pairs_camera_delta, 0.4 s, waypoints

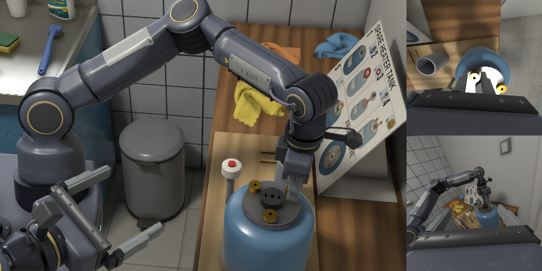R -109 95 799, 70 -35 63, 67 64 -39, 110. L 177 103 1088, -2 75 66, -28 63 -72, 30. Base. Camera 1773, 2 -75 -66

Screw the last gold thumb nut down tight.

R: position x=+0 y=+0 z=+0 | L: position x=+0 y=-3 z=+2 rotation rx=+1.0 ry=-38.7 rz=-33.9 | base forward=+0 left=+0 turn_left=+0.0
